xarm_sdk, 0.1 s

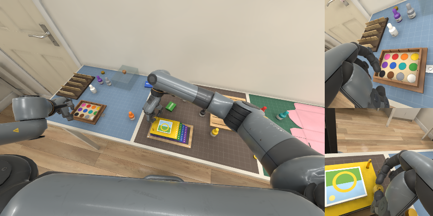R 441 61 63, -15 -23 -96, -64 76 -8, 4, tips 17 31 107, 25 59 109, 6 44 68, -13 41 60. L 403 466 132, -1 -1 -100, -85 -53 1, 15, tips 18 -24 107, 26 -68 109, 6 -44 75, -13 -40 66. Base. Head 4 56. Camera 121 5 641, 56 4 -83, 7 -100 0
right.set_servo_cartesian([440.7, 60.9, 62.6, -175.0, -15.2, -141.1])
right.set_gripper_position(37)
right.move_thumb(17.3, 30.8, 107.3)
right.move_index(25.0, 58.9, 108.6)
right.move_middle(5.6, 44.2, 68.2)
right.move_ring(-13.4, 41.5, 60.1)
left.set_servo_cartesian([402.8, 465.7, 131.7, 179.5, 0.0, -58.1])
left.set_gripper_position(136)
left.move_thumb(17.6, -24.1, 107.4)
left.move_index(25.9, -68.2, 108.9)
left.move_middle(5.6, -43.7, 74.7)
left.move_ring(-13.1, -40.3, 66.4)
base.move(0.0, 0.0, 0.0)
head.move(3.9, 56.0)

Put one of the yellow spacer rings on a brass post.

right.set_servo_cartesian([440.8, 61.0, 49.5, -174.9, -15.1, -141.1])
right.set_gripper_position(10)
right.move_thumb(18.4, 32.9, 106.3)
right.move_index(25.0, 56.9, 107.6)
right.move_middle(5.6, 44.2, 68.4)
right.move_ring(-13.4, 41.5, 61.1)
left.set_gripper_position(138)
left.move_thumb(17.7, -24.2, 107.4)
left.move_index(26.2, -67.6, 108.9)
left.move_middle(5.6, -43.7, 74.8)
left.move_ring(-13.2, -40.3, 66.5)
